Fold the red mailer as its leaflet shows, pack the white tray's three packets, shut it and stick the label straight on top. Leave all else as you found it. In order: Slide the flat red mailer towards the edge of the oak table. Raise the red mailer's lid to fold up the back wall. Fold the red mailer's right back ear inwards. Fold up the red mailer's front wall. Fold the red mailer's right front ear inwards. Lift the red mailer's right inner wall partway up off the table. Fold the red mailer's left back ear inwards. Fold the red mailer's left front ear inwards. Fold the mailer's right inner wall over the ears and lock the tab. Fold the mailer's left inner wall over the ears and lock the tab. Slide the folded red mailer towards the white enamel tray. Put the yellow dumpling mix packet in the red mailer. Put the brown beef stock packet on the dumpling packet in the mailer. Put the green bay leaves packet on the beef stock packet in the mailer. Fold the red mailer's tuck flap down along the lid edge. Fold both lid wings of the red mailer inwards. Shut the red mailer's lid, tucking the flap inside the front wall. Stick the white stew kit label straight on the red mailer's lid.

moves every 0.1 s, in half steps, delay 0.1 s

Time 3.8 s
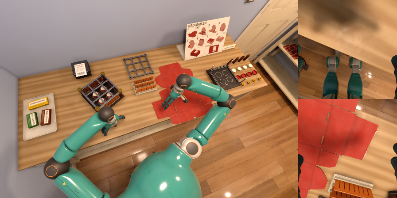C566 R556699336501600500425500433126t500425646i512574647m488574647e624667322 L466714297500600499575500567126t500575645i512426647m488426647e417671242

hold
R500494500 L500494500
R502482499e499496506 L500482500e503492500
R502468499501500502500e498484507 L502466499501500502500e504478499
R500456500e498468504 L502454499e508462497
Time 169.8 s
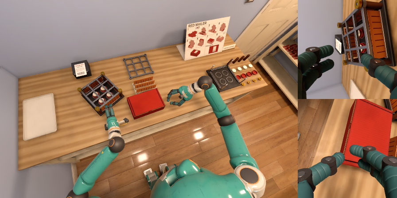C566 R553694331443581488442471576011t500488646i512511647m488519647e633690301 L462692315472543586514591460039t500529645i512472647m488473647e436692208

Rt500517492i500487494m500491495
Rt500501500i500499500m500499500 L502502499
Rt500503499i500497499m500494499
Rt500491504i500506503m500499503
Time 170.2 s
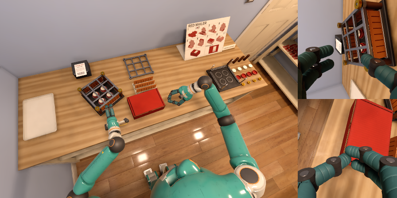C566 R553695331443581488442471576000t500495643i512506645m488513645e633690301 L463692315472542586514591460039t500529645i512472647m488473647e436692208

Ri500505502
hold
hold
hold
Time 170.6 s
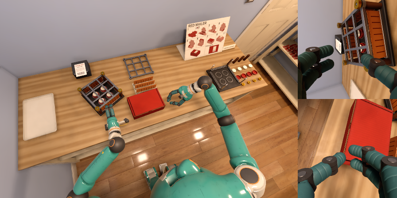C566 R553695331443581488442471576006t500488646i512511647m488511647e633690301 L463692315472542586514591460039t500529645i512472647m488473647e436692208

B501504496
B503509492
B505514487
R496500501 B506519484
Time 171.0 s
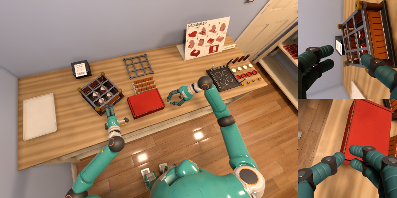C566 R552695331443581489444471577006t500488646i512511647m488511647e633690300 L462692316473542586513591460039t500529645i512472647m488473647e434692210

B507523480
B508526476
B509528473
B510531471
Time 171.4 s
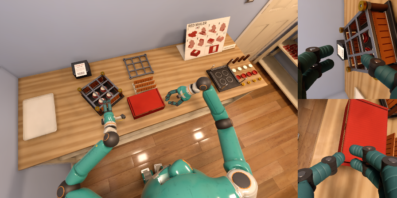C566 R550694332442581492449471581006t500488646i512511647m488511647e628690296 L459692323479542588510591459039t500529645i512472647m488473647e425692218

B511533469
B512535468
B512536467
B512536467
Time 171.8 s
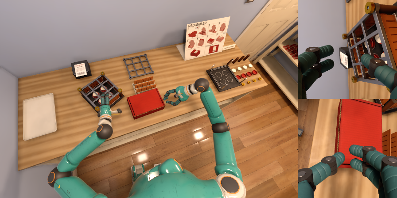C566 R546694333442581499458471586006t500488646i512511647m488511647e620690288 L455692334488542590506591458039t500529645i512472647m488473647e408692235

B512536467
B511535468
B511533469
B510531471
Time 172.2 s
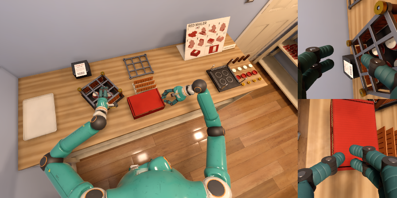C566 R543695335442581504466471589006t500488646i512511647m488511647e614690284 L452692344496542590502591458039t500529645i512472647m488473647e399692247

B509529474
B508525477
B507521480
B506518484
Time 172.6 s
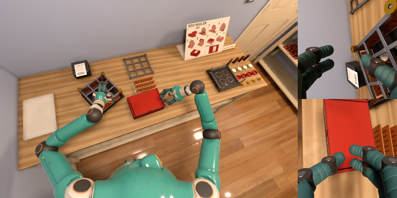C566 R541694336442581508473471592006t500488646i512511647m488511647e607690280 L451692352504542590499591458039t500529645i512472647m488473647e390692261

B504514488
B503509492
B501504496
hold
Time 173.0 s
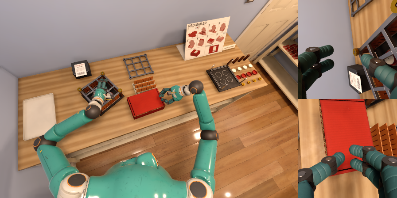C566 R540695337443581510476471593006t500488646i512511647m488511647e603690278 L450692356507542590497591458039t500529645i512472647m488473647e385692268

hold
hold
hold
L448506517495502494500
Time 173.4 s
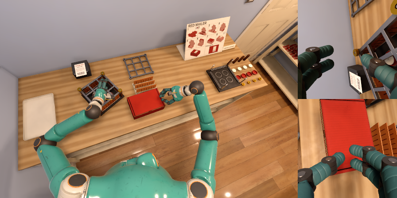C566 R540695337443581510476471593006t500488646i512511647m488511647e603690278 L451692356507542590497591458039t500529645i512472647m488473647e385692268

L395512535492506486500
L374512539491506482500
L375510537491506482500
L378510538491506484500
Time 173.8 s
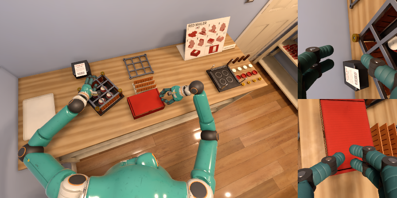C566 R540694337443581510476471593006t500488646i512511647m488511647e603690278 L426695364516547587506587451039t500529645i512472647m488473647e373684254

L378512541491506484500
L379518542491506482500
L386524545491506482500
L408540548492504486500
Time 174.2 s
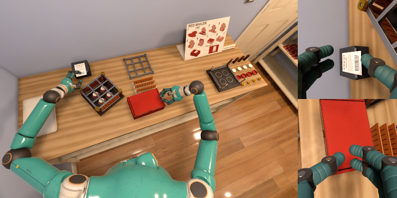C566 R540694337443581510476471593006t500488646i512511647m488511647e603690278 L400700374526551582515582445039t500529645i512472647m488473647e370676252

L435556550494504489500
L455570550494502489500
L467568545494502492500
L482544529
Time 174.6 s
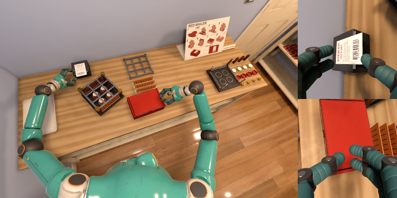C566 R540695337443581510476471593006t500488646i512511647m488511647e603690278 L389713384532552579520578440039t500529645i512472647m488473647e379685264

L494514509500500500500
hold
hold
L510526507508498504500t500496500i500504500m500504500
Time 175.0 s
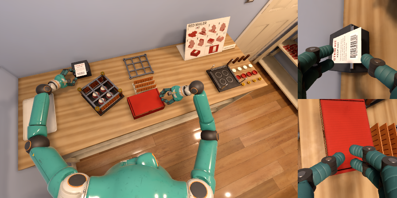C566 R540694337443581510476471593006t500488646i512511647m488511647e603690278 L388715385533552579520578440039t500529645i512472647m488473647e381686265

L522548516518498507500t500491500i500505500m500505500
L526552521520500507500t500495500i500505500m500505500
L521540524520500507500t500495500i500505500m500505500
L517526529516498505500t500497500i500505500m500505500
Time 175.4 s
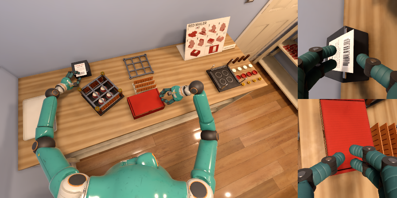C566 R540695337443581510476471593006t500488646i512511647m488511647e603690278 L393724390530542586516586452027t500522645i512478647m488478647e386696266

L513512530511498504500t500499500i500501500m500501500
L507502520t500494499i500504499m500505499
L502502506t500499500i500502500m500502500
Lt500495499i500505499m500505499
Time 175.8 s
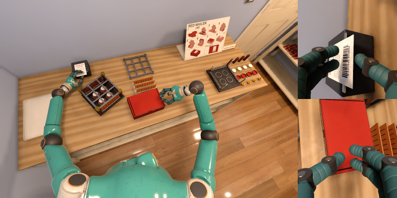C566 R540694337443581510476471593006t500488646i512511647m488511647e603690278 L395726394529538588515589457018t500517645i512481646m488482646e390698269

Lt500498500i500502500m500502500
Lt500497500i500504500m500504500
Lt500497501m500504501
Lt500497501i500504501
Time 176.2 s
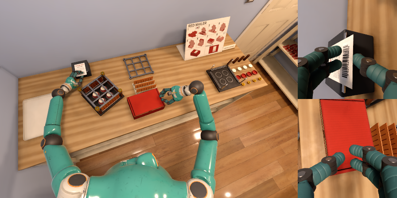C566 R540695337443581510476471593006t500488646i512511647m488511647e603690278 L395726394529538588515589457012t500515645i512485646m488486647e390698269

Lt500496500i500504500m500505500
Lt500495500i500505500m500506500
Lt500495500i500505500m500506500
Lt500495500i500505500m500506500
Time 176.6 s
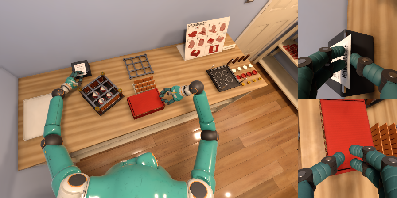C566 R540695337443581510476471593006t500488646i512511647m488511647e603690278 L395726394529538588515589457002t500510646i512490647m488490647e390698269

Lt500495500i500505500m500501499
Lt500496498i500502499m500505498
Lt500489494i500507496m500512494
Lt500483490i500512493m500519491
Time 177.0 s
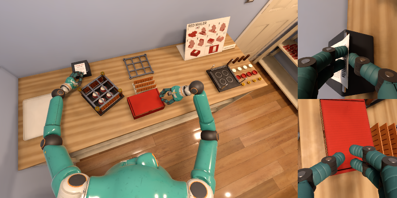C566 R540695337443581510476471593006t500488646i512511647m488511647e603690278 L395726394529538588515589457000t500507645i512493646m488490647e390698269

Lt500481489i500514493m500520491
hold
hold
L499480498500502500500
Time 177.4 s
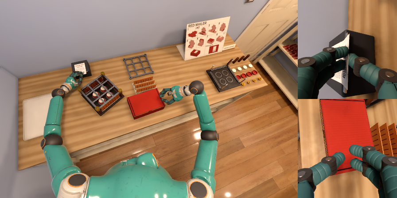C566 R540695337443581510476471593006t500488646i512511647m488511647e603690278 L395726394528538588515589457000t500506644i512495645m488492647e390698269

L499454496503502500500
L498428491510500503500t500485492i500511495m500515493
L497412487518500507500t500487493i500510495m500512494
L499406488520500507500t500489494i500509496m500511495e468476474
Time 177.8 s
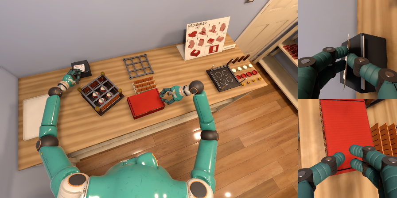C566 R540694337443581510476471593006t500488646i512511647m488511647e603690278 L394711393528532591513592464000t500506644i512494646m488494647e385695265

L503408488520500507500e469474476
L519416478520500507500e467474467
L537428466519498508500e465478461
L559456455e477500460
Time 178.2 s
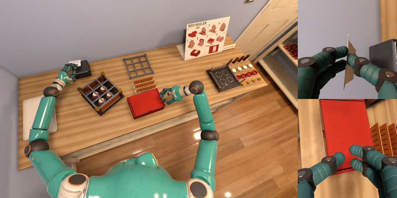C566 R540694337443581510476471593006t500488646i512511647m488511647e603690278 L398693388525520595507597478000t500506644i512494646m488494647e377689258

L572484450504500502500e502542466
L578494448503498500500t500488494
L583502441502496499500t500487494i500510495m500512495
L588502438500496500500t500488495m500511495
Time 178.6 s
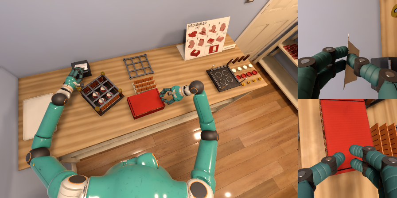C566 R540695337443581510476471593006t500488646i512511647m488511647e603690278 L415690376524518595507598480000t500506644i512494646m488494647e380701251

L591500435501496502500
L593502434501494502500
L593502434500494500500
L593502434500496500500
